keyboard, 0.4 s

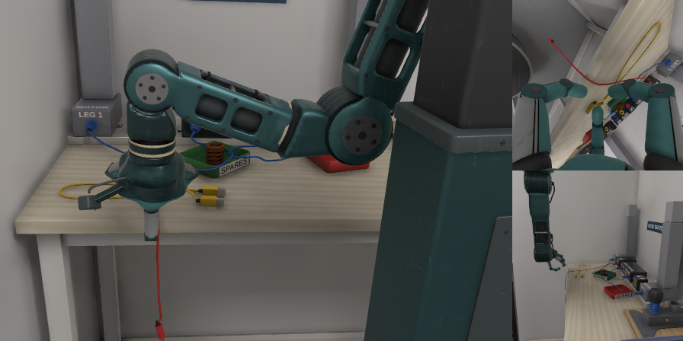R -145 364 739, -14 73 67, -9 -68 72, 35, tips 0 -26 137, 22 13 136, -22 13 137. Base. Camera 1189, 2 38 93, 100 -4 0

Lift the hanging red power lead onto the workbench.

> d3 f70 s24 i1 q1 l1
